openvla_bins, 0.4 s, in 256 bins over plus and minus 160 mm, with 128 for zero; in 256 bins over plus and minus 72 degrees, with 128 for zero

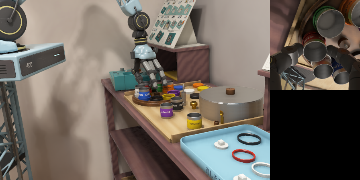R 49 -37 1375, 12 97 21, 64 9 -76, 41, tips 0 -33 176, 30 95 176, 0 31 178, -30 95 176. Camera 402, -7 -96 -26

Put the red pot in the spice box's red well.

128 128 128 128 128 128 73 128 122 129 128 128 128 128 136 130 128 128 128
